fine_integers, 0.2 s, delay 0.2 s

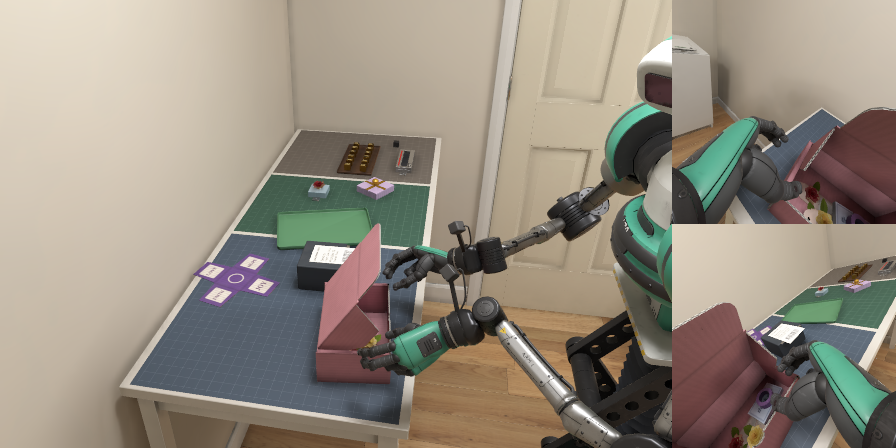R 515 -101 126, 73 41 -54, 48 -88 -2, 35, tips 15 25 124, 24 73 125, 6 76 126, -10 40 65, -21 39 59. L 520 116 126, 69 -43 -58, -52 -85 1, 62, tips 15 -8 125, 24 -85 126, 6 -86 125, -10 -40 66, -22 -39 59. Base. Camera 419 933 888, 18 -84 -51, -98 -20 -2
51475,-10065,12650,-24840,-6141,-13435,3499,1505,2461,12398,2362,7308,12499,625,7612,12554,-983,4038,6549,-2122,3949,5937,51977,11563,12622,24856,-6899,12843,6213,1476,-841,12466,2351,-8532,12575,629,-8577,12550,-965,-4020,6591,-2150,-3879,5936,0,0,0

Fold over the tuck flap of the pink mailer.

48167,-7794,16532,-25671,-10057,-13399,3574,1515,2111,12380,2375,7169,12510,630,7278,12511,-984,4037,6588,-2141,3949,5951,54262,14595,14816,23214,-12585,10789,8500,1476,360,12470,2350,-9664,12592,624,-9703,12550,-965,-4019,6575,-2130,-3882,5952,-1,0,1
